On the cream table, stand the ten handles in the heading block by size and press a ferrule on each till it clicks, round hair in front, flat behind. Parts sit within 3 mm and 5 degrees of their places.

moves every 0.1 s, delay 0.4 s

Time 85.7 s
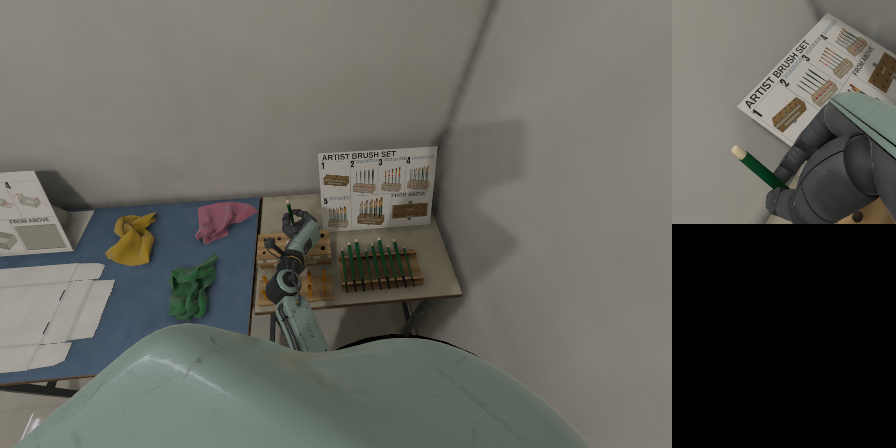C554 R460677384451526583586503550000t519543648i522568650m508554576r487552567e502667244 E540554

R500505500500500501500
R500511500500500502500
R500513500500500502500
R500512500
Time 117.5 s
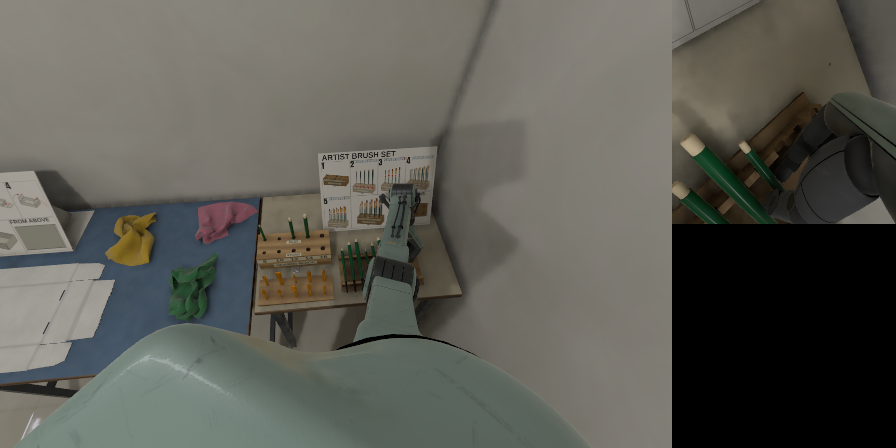C554 R546723369457578454585552508002t519541649i522572650m508552590r487548580e523639310 E540554

Rt501502499i501498499
Rt501506498i501495498m500500498r500500498
Rt501511497i501493497m500499496r500500496
hold
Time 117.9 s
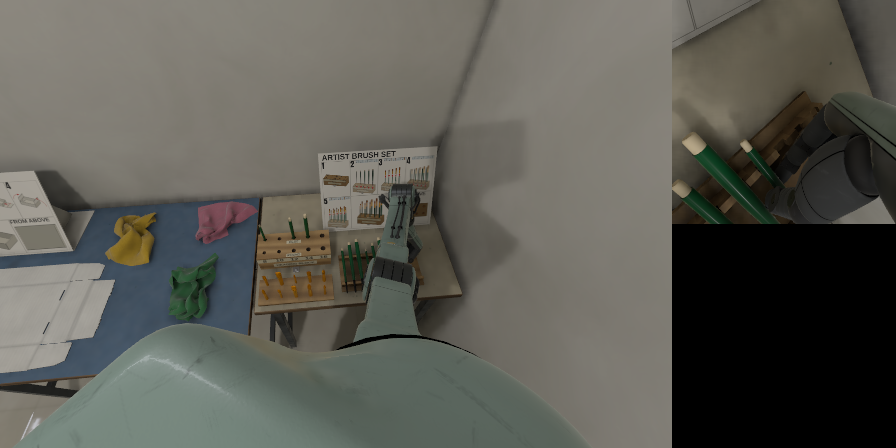C554 R545723369457578454585552508000t519543649i521569650m508552590r487548580e523639309 E540554

Rm500500496r500500496
Rm500500496r500500497
Ri501493498m500500496r500500497
Rm500500496r500501497
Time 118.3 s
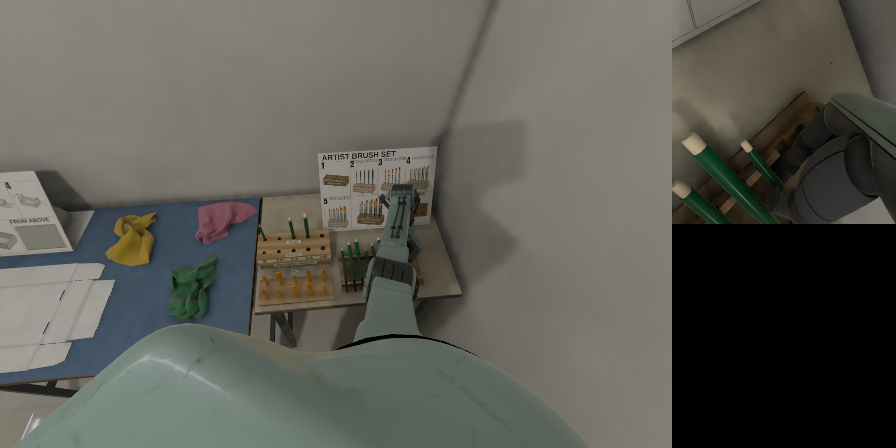C554 R546723369457578454585552508000t519544648i522568650m508552587r487548577e523639309 E540554

hold
Rm500500496r500501497
hold
R500499500501500500500m500501497r500501497
